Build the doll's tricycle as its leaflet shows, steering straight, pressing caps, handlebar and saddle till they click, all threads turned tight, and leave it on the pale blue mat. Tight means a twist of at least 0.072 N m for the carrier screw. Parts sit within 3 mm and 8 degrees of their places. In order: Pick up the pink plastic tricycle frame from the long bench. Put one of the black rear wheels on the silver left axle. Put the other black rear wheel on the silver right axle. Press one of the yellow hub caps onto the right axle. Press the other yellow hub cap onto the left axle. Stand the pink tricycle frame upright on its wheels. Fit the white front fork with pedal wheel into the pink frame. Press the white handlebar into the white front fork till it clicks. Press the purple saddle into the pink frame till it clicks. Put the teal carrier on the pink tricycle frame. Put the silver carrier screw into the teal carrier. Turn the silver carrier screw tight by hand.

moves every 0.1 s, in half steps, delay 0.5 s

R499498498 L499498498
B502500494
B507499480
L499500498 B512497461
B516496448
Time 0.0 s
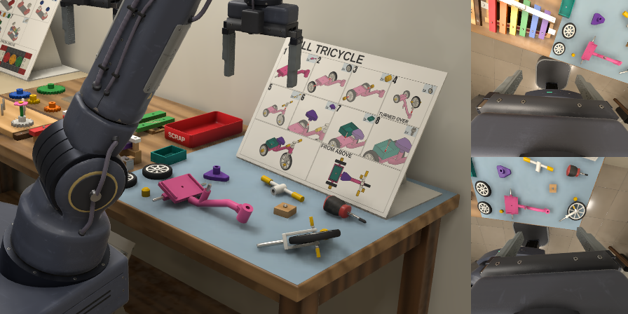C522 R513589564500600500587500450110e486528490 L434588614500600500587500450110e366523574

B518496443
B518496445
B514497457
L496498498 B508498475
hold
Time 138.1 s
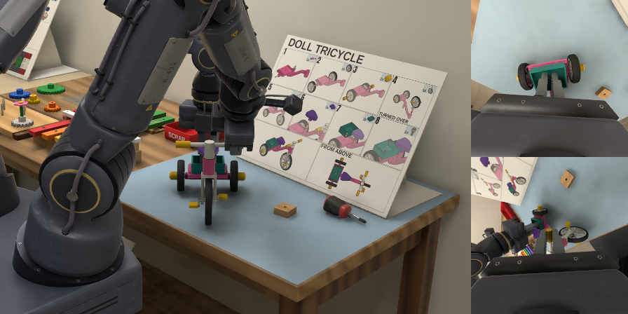C522 R503621569497577564503564423012e488528472 L490645605499600500591501458008e423547608

L497500500500606500500
L499500498500606500500
L499500498498606501500
L497500500500608500500e497528525
L498500501500606500500
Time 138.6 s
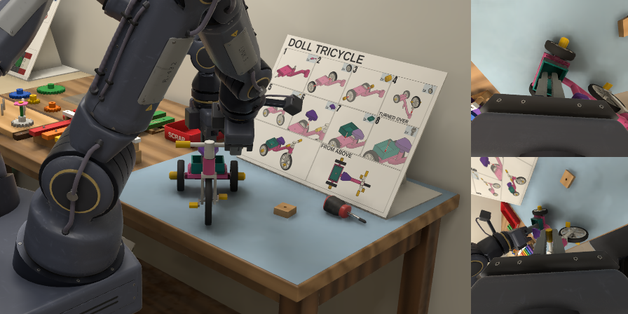C522 R503621569497577564503564423012e488528472 L490645605500600500515500401008e421552614

L498500501500606500500
L499500498500604500500
L497500500500606500500
L497500500500608500500e496528521
L497500500500608500500
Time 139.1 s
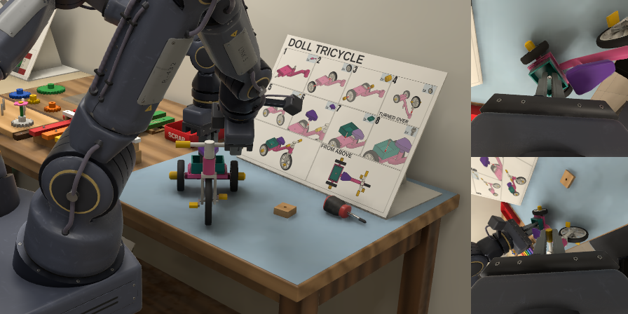C522 R503621569497577564503564423012e488528472 L490645605500600500426500433008e419558620

L497500500500606500500
L499500498500608500500
L499500498500606500500e500528516
L500500500500608500500
L498500501500588500500
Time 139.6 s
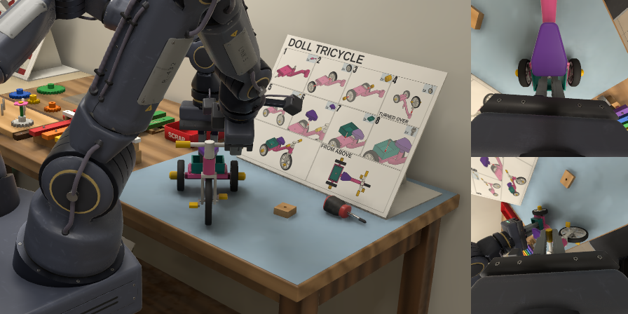C522 R503621569497577564503564423012e488528472 L490645605500600500403500524008e418564625

L497500500500546500500
hold
L497500500500502500500
hold
hold
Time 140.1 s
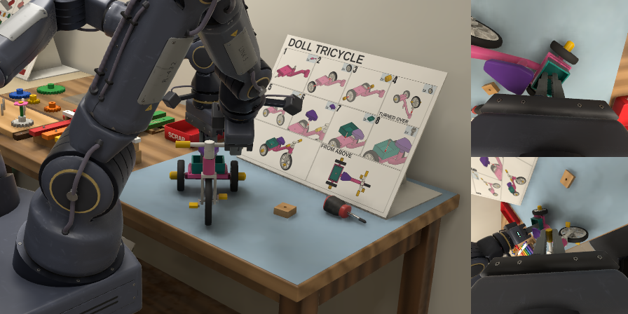C522 R503621569497577564503564423012e488528472 L490645605500600500466500594008e418569628

L499500498500500500510
L499500498500500500504
hold
hold
L497498500
hold
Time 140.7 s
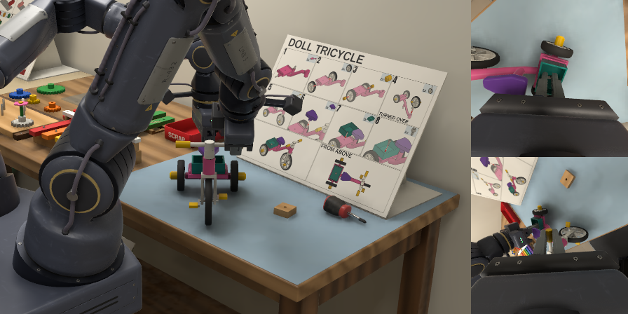C522 R503621569497577564503564423012e488528472 L490645605500600500477500597008e418569629

hold
hold
L500498500500480500500
L500498500500440500500
L499498498500408500500e501486492
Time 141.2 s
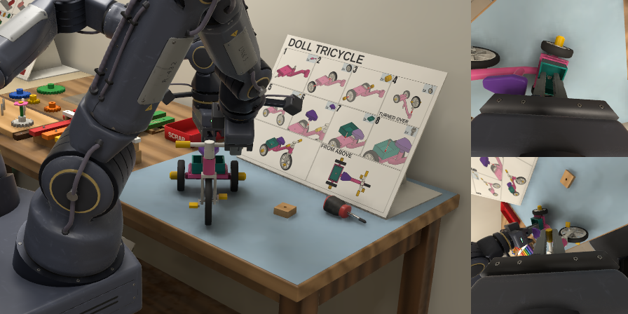C522 R503621569497577564503564423012e488528472 L490646605500600500477500597012e418569629

L496498498500396500500
L497498500500396500500
L499498498500396500500
L499500498500398500500e503482488
L499498498502396499500
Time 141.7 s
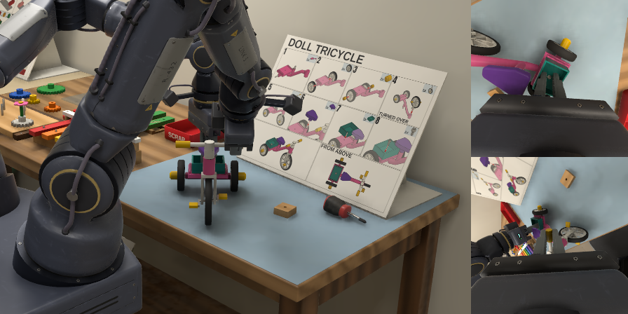C522 R503621569497577564503564423012e488528472 L490645605500600500443500582012e418567627

L497498500502396499500
L497498500500398500500e504482486
L498498501500398500500
L500498500500394500500
L499498498500396500500
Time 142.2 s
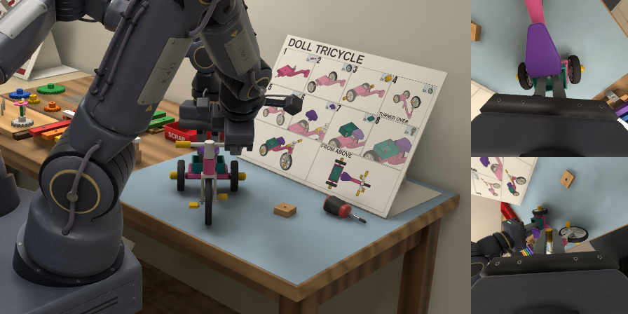C522 R503621569497577564503564423012e488528472 L490646605500600500400500499012e419561623

L497498500500398500500e503482482
L497498500502396499500
L497500500502398499500
L499498498499398498500
L497498500499398498500e506486482
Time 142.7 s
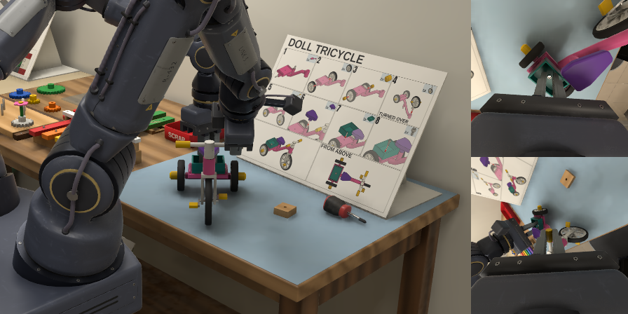C522 R503621569497577564503564423012e488528472 L491645605500600500443500418012e420555618

L497498500500396500500
L497498500500396500500
L499498498500414500500
L497498500500456500500
hold
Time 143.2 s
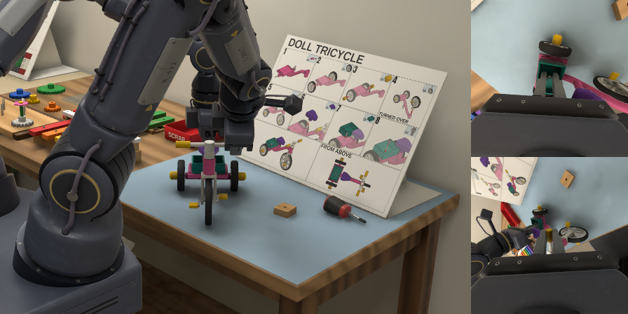C522 R503621569497577564503564423012e488528472 L490645605500600500534500406012e421550613

hold
L499500498500500500488
hold
hold
hold
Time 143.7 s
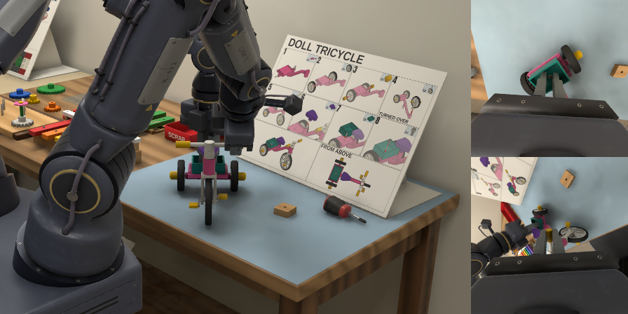C522 R503621569497577564503564423012e488528472 L490645605500600500580500440012e423547608

hold
hold
L497498500500522500500
L497498500500566500500
L497498500500600500500e491522530
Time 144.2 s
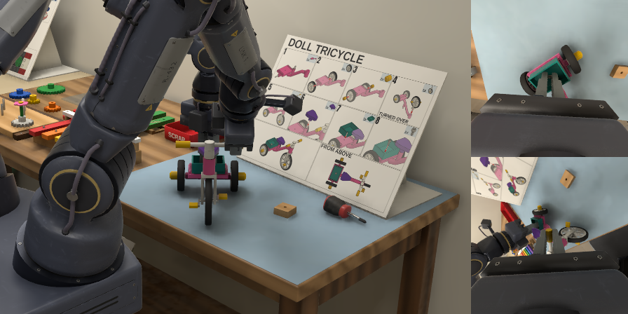C522 R503621569497577564503564423012e488528472 L490645605500600500580500441008e423547608

L497498500500612500500
L498498501500610500500
L497498500500612500500
L499500498500612500500
L499500498500612500500e494526528
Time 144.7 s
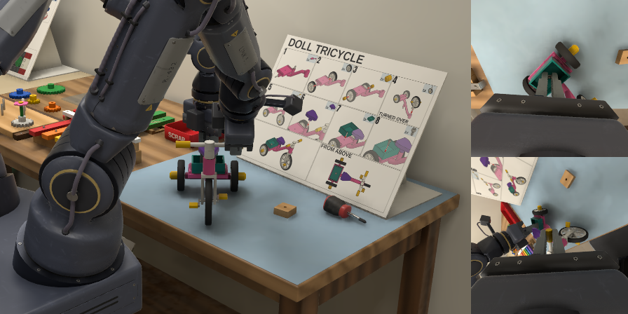C522 R503621569497577564503564423012e488528472 L490645605500600500549500413007e422550611

L500498500500612500500
L498498501500612500500
L497498500500612500500
L496500498500612500500
L499498498500476500500
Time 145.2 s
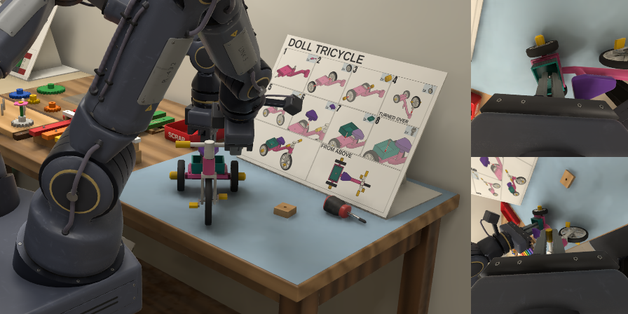C522 R503621569497577564503564423012e488528472 L490645605500600500450500413007e420555618

L500498500
hold
hold
L497498500
hold
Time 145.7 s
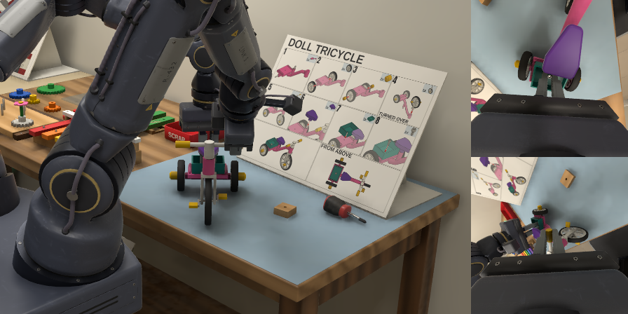C522 R503621569497577564503564423012e488528472 L490645605500600500407500465007e419559621

L497498500500516500500e498510510
L497498500500540500500
L497498500500554500500
L499498498500558500500
L499498498500540500500
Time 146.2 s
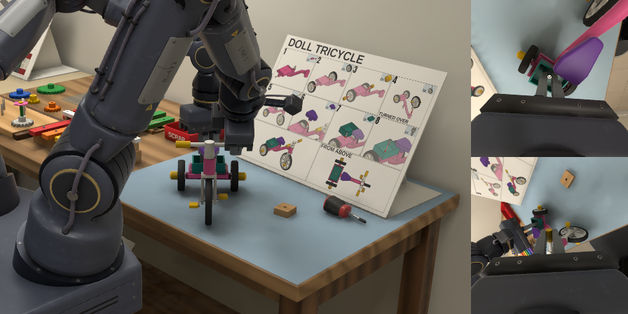C522 R503621569497577564503564423012e488528472 L491645605500600500414500449008e419558620

L497498500499516498500
hold
hold
R497498500500500500521 L499498498500500500510
L499498498500500500505
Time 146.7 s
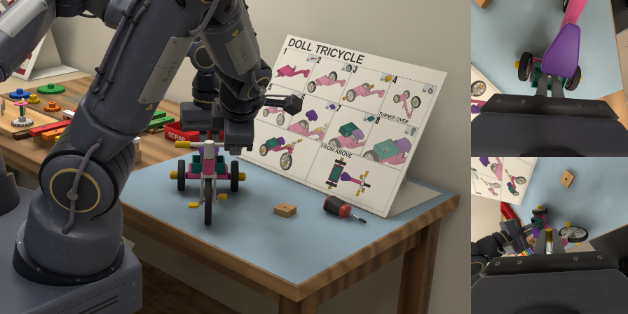C522 R503621569497577564503564423012e488528472 L491645605500600500401500487007e419561623

hold
hold
hold
hold
hold
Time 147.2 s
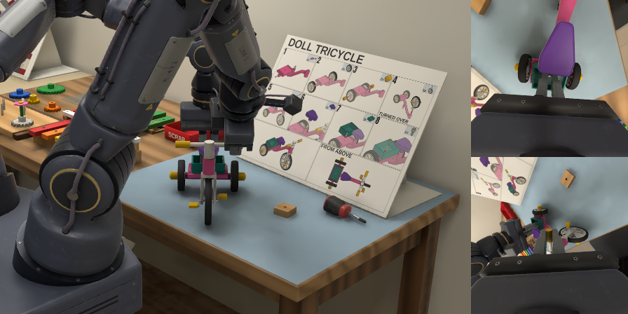C522 R503621569497577564503564423018e488528472 L490645605500600500401500488008e419561623

R498494494 L498492501
R499486486 L497484500
R500472477 L499468498
R499462467 L499456498
R506454459e373454540 L497446500
